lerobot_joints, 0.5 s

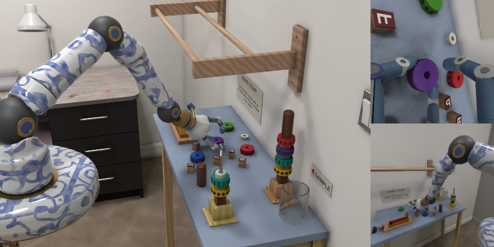R joints -54 60 -14 96 4 -25 74, 569 438 40, 64 44 -63, 75 -54 39, 46, tips 0 -34 146, 22 13 144, -28 18 146. Torso joints 533. Base. Camera 492 -912 799, -2 89 -46, 100 2 -1
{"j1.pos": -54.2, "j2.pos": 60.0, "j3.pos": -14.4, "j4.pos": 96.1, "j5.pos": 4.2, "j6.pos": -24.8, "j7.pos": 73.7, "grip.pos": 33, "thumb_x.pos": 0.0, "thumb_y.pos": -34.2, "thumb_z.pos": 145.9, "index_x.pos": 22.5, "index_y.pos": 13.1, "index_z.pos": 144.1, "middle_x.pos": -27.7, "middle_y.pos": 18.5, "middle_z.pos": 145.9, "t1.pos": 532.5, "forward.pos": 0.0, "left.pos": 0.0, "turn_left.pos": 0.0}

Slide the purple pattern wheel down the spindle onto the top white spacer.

{"j1.pos": -50.7, "j2.pos": 45.1, "j3.pos": -14.3, "j4.pos": 113.1, "j5.pos": 0.4, "j6.pos": -27.0, "j7.pos": 76.2, "grip.pos": 22, "thumb_x.pos": 0.0, "thumb_y.pos": -27.2, "thumb_z.pos": 144.2, "index_x.pos": 21.3, "index_y.pos": 12.2, "index_z.pos": 143.7, "middle_x.pos": -22.8, "middle_y.pos": 10.6, "middle_z.pos": 144.0, "t1.pos": 532.5, "forward.pos": 0.0, "left.pos": -0.1, "turn_left.pos": 0.0}
